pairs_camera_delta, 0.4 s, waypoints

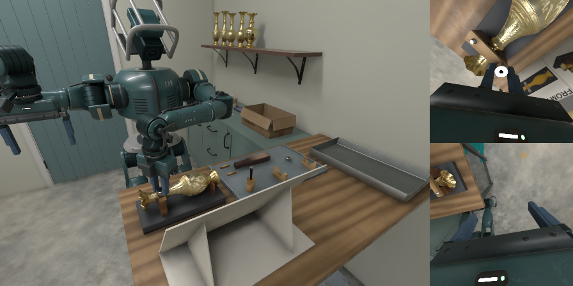R -451 4 538, -2 89 46, -88 21 -43, 110. L -166 142 619, -2 88 47, 89 23 -40, 27. Base. Camera 1379, 2 -89 -46

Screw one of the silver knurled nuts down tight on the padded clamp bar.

R: position x=+0 y=+1 z=+0 rotation rx=+0.1 ry=+0.0 rz=+0.1 | L: position x=+0 y=+0 z=-1 rotation rx=-0.2 ry=+1.2 rz=+1.0 grip=+14 | base forward=+0 left=+0 turn_left=+0.0
